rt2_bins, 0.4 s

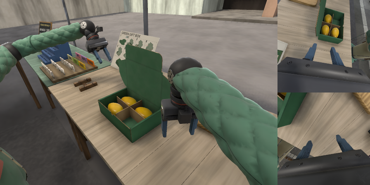R 619 -277 123, 0 1 -100, 80 -60 -1, 80. L 680 269 217, 0 -70 -71, -100 1 0, 46. Base. Camera 298 -484 513, 53 66 -53, 76 -65 -5

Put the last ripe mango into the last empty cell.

0 200 108 126 127 127 96 69 129 128 127 128 128 128 148 128 128 128
